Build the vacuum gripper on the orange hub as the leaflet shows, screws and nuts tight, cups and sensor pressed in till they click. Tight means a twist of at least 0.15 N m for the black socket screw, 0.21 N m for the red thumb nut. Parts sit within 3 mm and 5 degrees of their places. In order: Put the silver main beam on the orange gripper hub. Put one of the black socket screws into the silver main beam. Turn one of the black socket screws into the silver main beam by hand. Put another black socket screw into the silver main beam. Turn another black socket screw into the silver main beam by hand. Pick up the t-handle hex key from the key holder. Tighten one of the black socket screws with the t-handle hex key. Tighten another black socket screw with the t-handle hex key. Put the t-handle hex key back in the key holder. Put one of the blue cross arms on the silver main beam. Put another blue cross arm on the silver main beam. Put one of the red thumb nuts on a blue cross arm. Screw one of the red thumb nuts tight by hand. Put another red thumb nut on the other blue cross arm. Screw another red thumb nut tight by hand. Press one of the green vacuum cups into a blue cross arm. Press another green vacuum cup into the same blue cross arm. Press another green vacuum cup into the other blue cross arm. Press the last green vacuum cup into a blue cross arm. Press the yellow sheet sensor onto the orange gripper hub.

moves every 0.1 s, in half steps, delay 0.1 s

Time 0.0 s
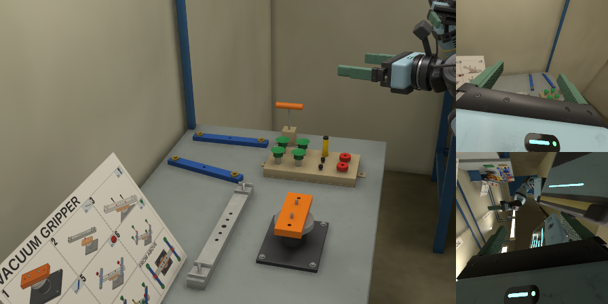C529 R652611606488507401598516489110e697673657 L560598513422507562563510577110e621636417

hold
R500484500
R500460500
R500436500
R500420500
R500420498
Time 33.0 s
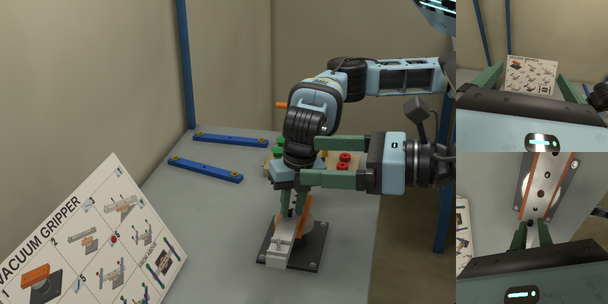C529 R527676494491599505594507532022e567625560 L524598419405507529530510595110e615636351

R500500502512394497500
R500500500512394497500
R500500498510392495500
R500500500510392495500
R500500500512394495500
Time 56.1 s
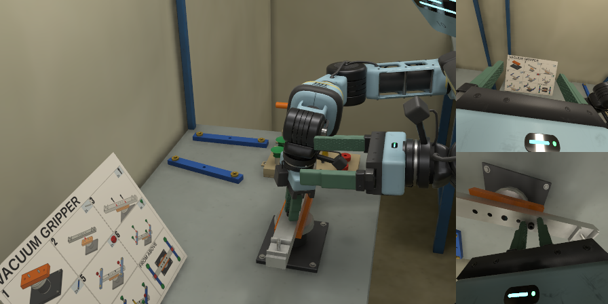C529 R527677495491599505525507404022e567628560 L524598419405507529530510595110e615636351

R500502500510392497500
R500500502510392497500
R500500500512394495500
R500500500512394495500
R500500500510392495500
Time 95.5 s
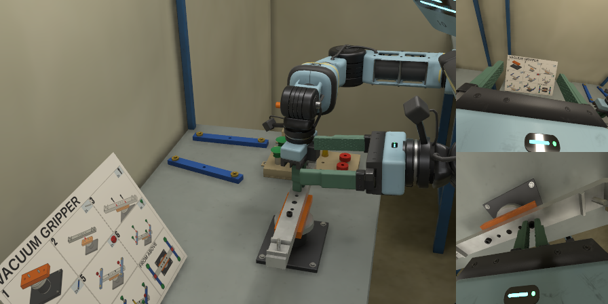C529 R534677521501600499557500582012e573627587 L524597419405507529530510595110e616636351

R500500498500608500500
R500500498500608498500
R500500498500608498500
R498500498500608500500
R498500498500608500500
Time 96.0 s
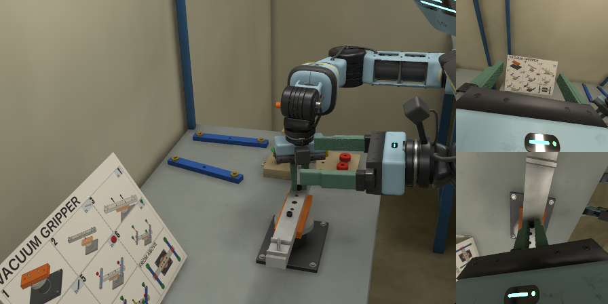C529 R534677521501600500600499495012e573627587 L524598419405507529530510595110e616636351

R498500498500608500500
R498500498500608500500e500494500
R498500498500608500500
R498500500500608500500
R498500500500608500500
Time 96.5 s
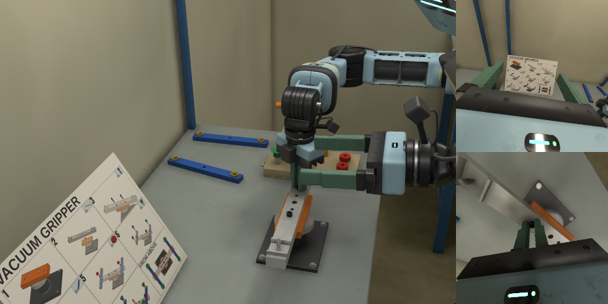C529 R534677521501600500548500412012e573627587 L524598419405507529530510595110e616636351

R498500500500610500500
R498500500500610500500
R498500500500608500500
R498500500500608500500
R498500500500608500500
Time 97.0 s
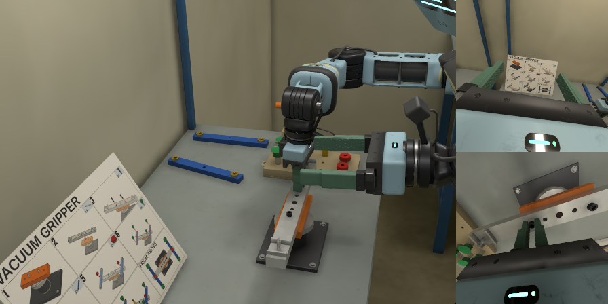C529 R534677521501600501451501413012e573628587 L524598419405507529530510595110e616636351

R498500500500608500500e500496500
R498500500500608500500
R498500500500608500500
R498500500500602500500
R498500500500564500500
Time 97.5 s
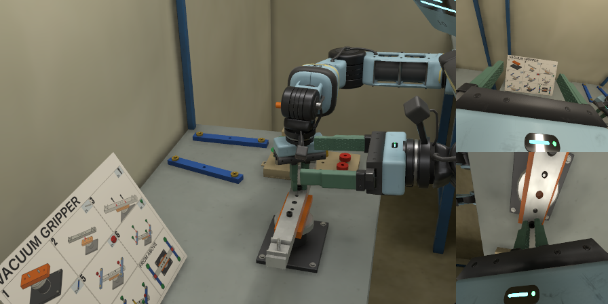C529 R534677521501600501400501496012e573628587 L524598419405507529530510595110e616636351

hold
hold
R500500500500500500500
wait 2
R498500500500500500510
hold
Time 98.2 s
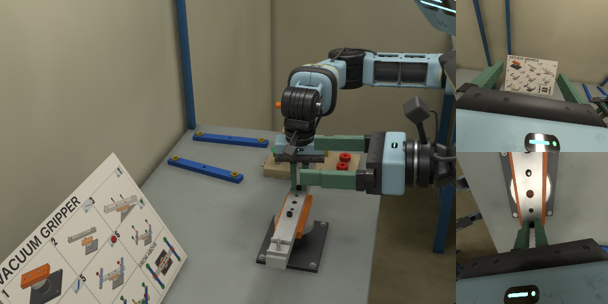C529 R534677521501600501401501515012e573628587 L524598419405507529530510595110e616636351

R500500500
hold
R500500500500492500500
R500500500500454500500
R500500500500414500500
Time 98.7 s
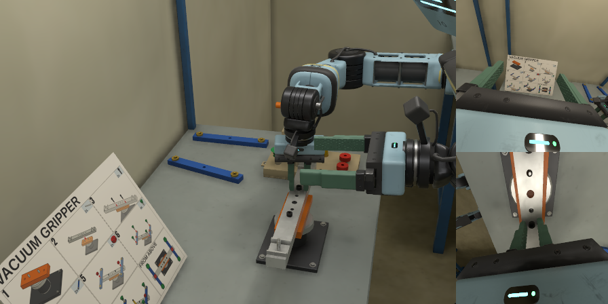C529 R534677521501600501400501508022e573628586 L524598419405507529530510595110e616636351

R500500500500396500500
R500500500500392500500
R500500500500392500500
R500500500500392500500
R500500500500392500500
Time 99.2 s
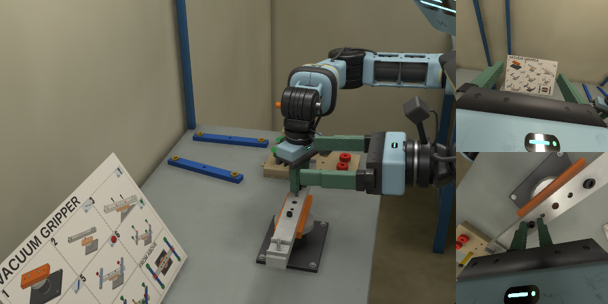C529 R534677521501600501438501422022e573628587 L524598419405507529530510595110e616636351

R500500500500392500500
R500500500500392500500
R500500500500392500500
R500500500500392500500e500490502
R500500500500392500500
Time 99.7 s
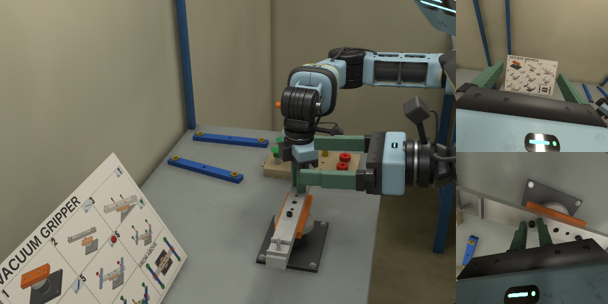C529 R534677521501600501534500406022e573628586 L524598419405507529530510595110e616636351

R500500500500392500500
R500500500500392500500
R500500500500392500500
R500500500500392500500
R500500500500392500500
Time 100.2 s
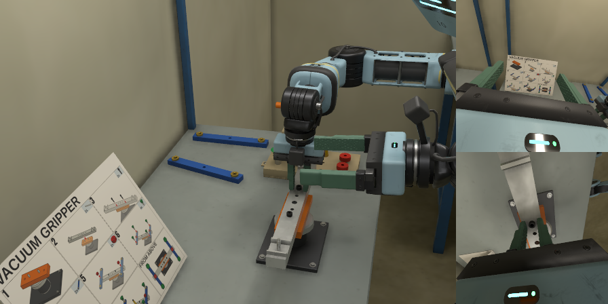C529 R534677521501600501598500479022e573627587 L524598419405507529530510595110e616636351

R500500500500392500500
R500500500500392500500
R500500500500392500500
R500500500500392500500
R500500500500392500500
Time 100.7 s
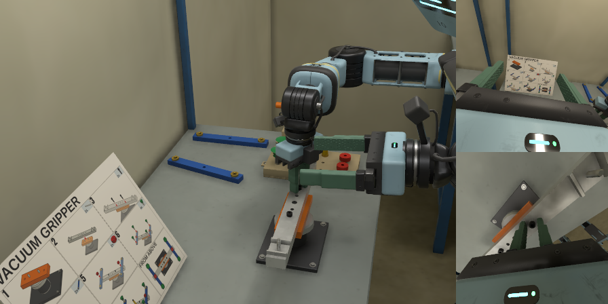C529 R534677521500600501569499572022e573627587 L524598419405507529530510595110e616636351

R500500500500392500500
R500500500500392500500
R500500500500392500500
R500500500500390500500e500492500
R500500500500390500500
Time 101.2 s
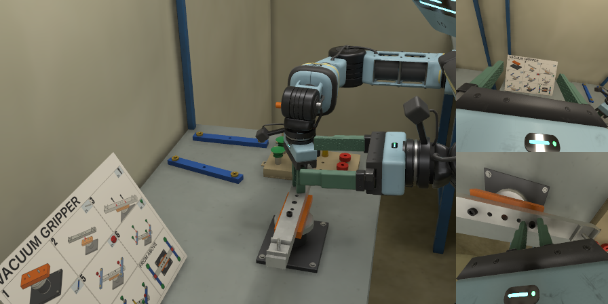C529 R534677521500600500475500597022e573627587 L524598419405507529530510595110e616636351

R500500500502400500500
R500500500502438500500
R500500500500478500500
hold
R500500500500500500478
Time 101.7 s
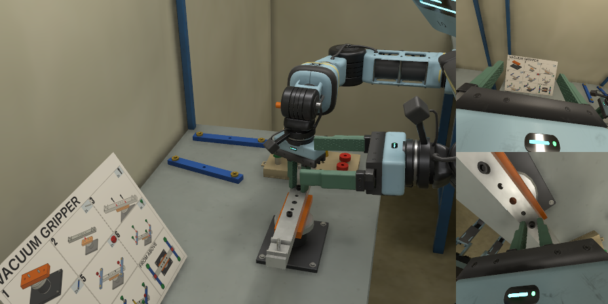C529 R534677521501600500425500566022e573626587 L524598419405507529530509595110e616636351

hold
R500500500
hold
R500500500500508500500
R500500500500546500500
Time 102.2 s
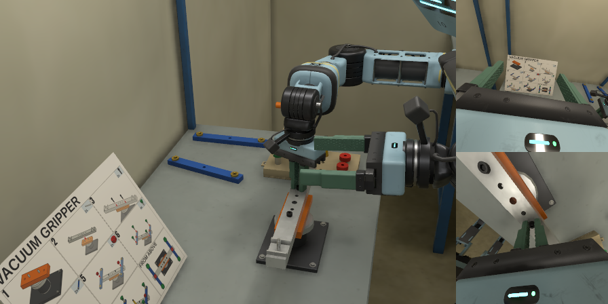C529 R534677521501600500426500567012e573626587 L524598419405507529530510595110e616636351

R500500500500586500500
R500500500500604500500
R500500500500608500500
R500500500500608500500
R500500500500608500500
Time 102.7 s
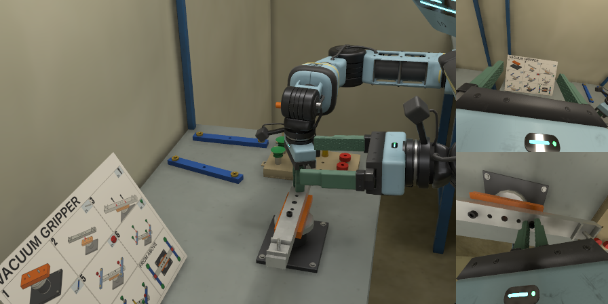C529 R534677521500600500500500600012e573627587 L524598419405507529530510595110e616636351

R500500500500608500500e500496500
R500500500500608500500
R500500500500608500500
R500500500500608500500
R500500498500608500500
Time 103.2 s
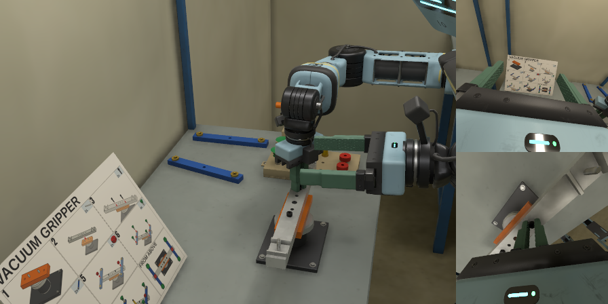C529 R534677521501600501585499553012e573626587 L524598419405507529530510595110e616636351

R500500498500608500500
R498500498500608500500
R498500498500608500500
R498500498500608502500e500496500
R498500498500608502500
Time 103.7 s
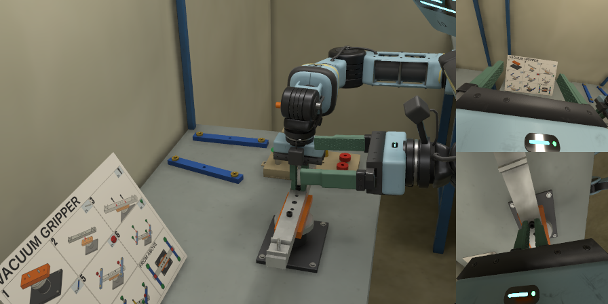C529 R534677521501600501590499456012e573627586 L524598419405507529530510595110e616636351

R498500500500608502500
R498500500500608502500
R498500500500608502500
R498502500500610500500
R498502500500610500500
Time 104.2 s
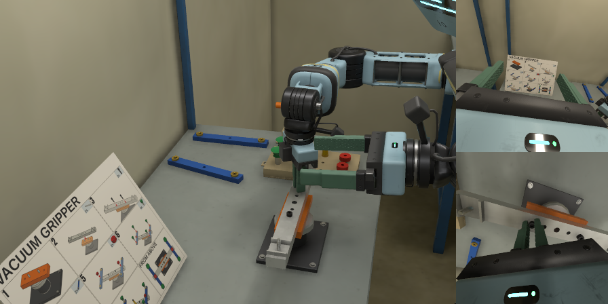C529 R534677521501600501510501400012e573627587 L524598419405507529530510595110e616636351

R498502500500608500500e500496500
R498502500500608500500
R498502500500608500500
R498502500500608500500
R498502500500608500500
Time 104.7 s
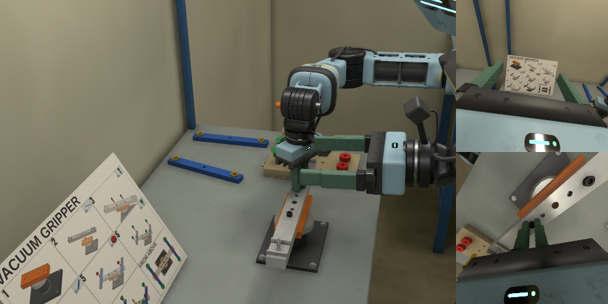C529 R534677521501600500420501440012e573627587 L524598419405507529530510595110e616636351

R498502500500608500500
R498502500500602500500
R498500500500564500500
hold
hold
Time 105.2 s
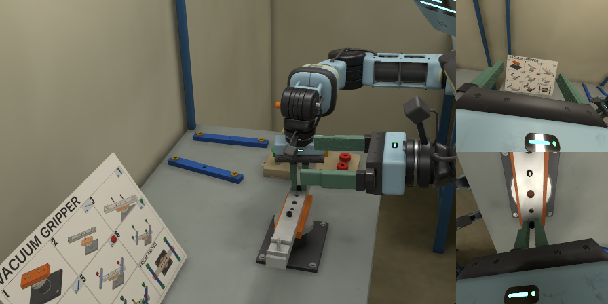C529 R534677521501600500401501514012e573628587 L524598419405507529530510595110e616636351

R500500500500500500500
hold
hold
R500500500500500500514
hold
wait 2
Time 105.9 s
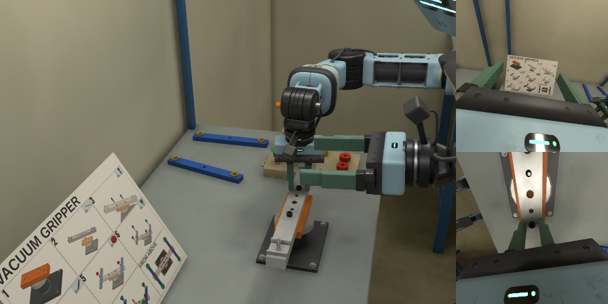C529 R534677521501600500401501515026e573628587 L524598419405507529530510595110e616636351

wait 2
R500496502
R499476512
R501456526502500500509
R503454556502502500500
R506466586500504500524
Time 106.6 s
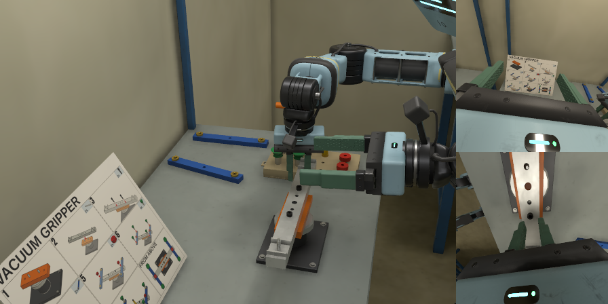C529 R534671525501600501401501515026e573626588 L524598418405507529530510595110e616636351

R507476600
R507482604500502500540
R505486604502504500537
R505488602500504500540e549490563
R505492604500504498500
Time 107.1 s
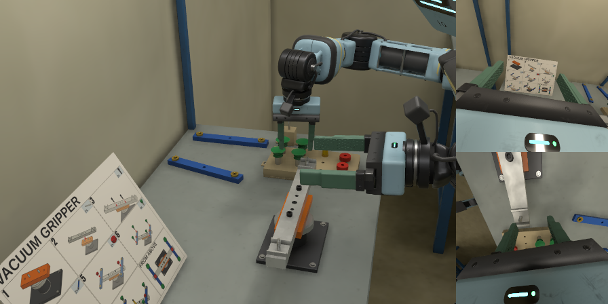C529 R536665553501600501402500518067e584624607 L524598419405507529530510595110e616636351

R505494606502506500526
R505496604502506500500
R507496604500504500509
R507498604500504500500
R505498606502504500500
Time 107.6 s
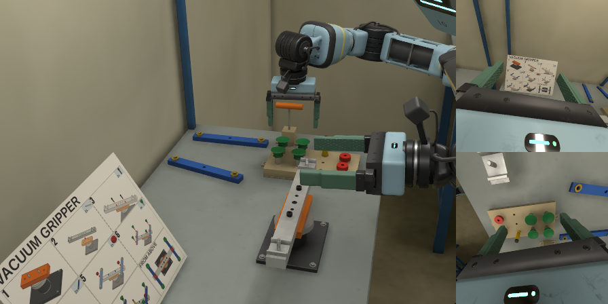C529 R538664578501600500402501522109e598623622 L524598419405507529530509595110e616636351

R505498604502504500500
R505500604502504500500
R505502606502504500500
R505504604500504500500
R505504604500504500500e529494515
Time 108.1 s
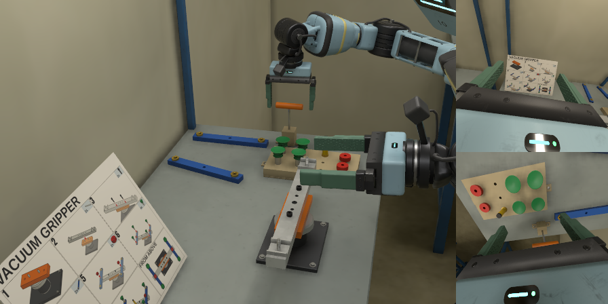C529 R539664610501600501403501526109e610624630 L524598419405507529530510595110e616636351

R505506600502504500500
R506506586502504500500
R505506568
R502506548
R500506530
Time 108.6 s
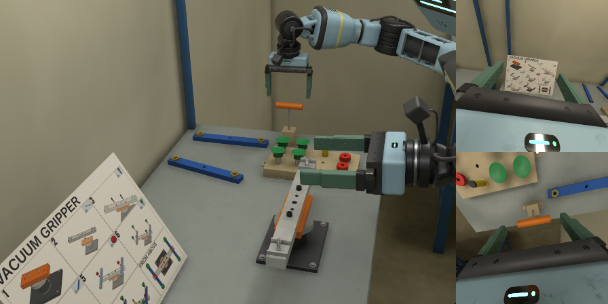C529 R541665633501600501404501528109e616623633 L524598419405507529530510595110e616636351

R501504514
hold
hold
hold
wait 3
R502520498500504500500
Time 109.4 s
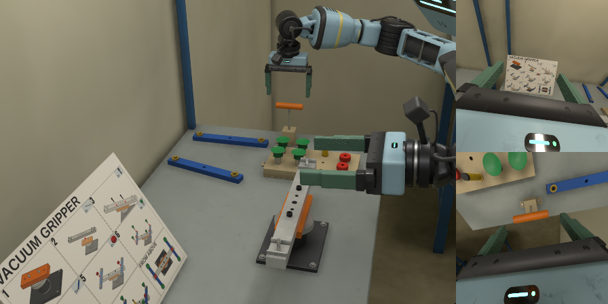C529 R541666636501600501404501528109e616624633 L524598419405507529530510595110e616636351

R504542498500508500500
R504550500500506500500
R502546500
R502536500
R500524500
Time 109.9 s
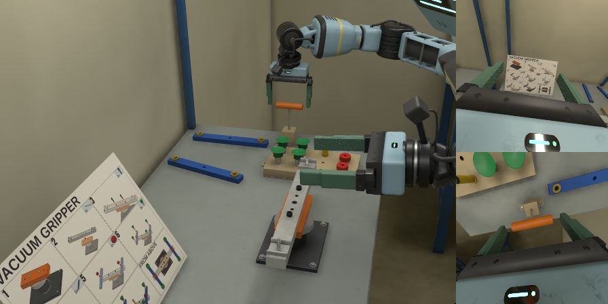C529 R542674636501600501405501532109e618627634 L524598419405507529530510595110e616636351

R500510500
hold
R500500500500502500460
R500500500500502500460
R500500500500500500460
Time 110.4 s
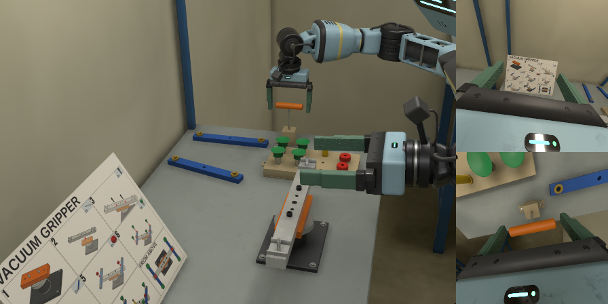C529 R542679636501600501405501532105e618628634 L524598419405507529530510595110e616636351

R500500500500498500460
R500500500500500500490
R500500500500500500490
R500500500500500500490
hold
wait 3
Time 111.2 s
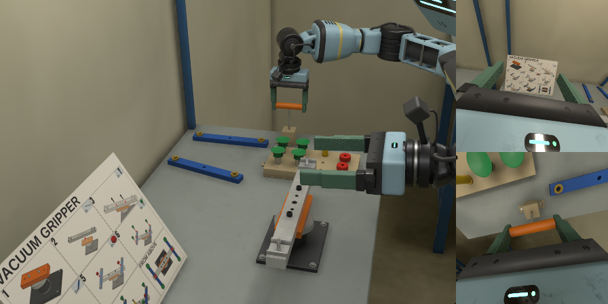C529 R542679636501600501405501532083e618628634 L524598419405507529530510595110e616636351

R500476500
R500450500
R500434500
R500434496500496500500
R499434480500478500500
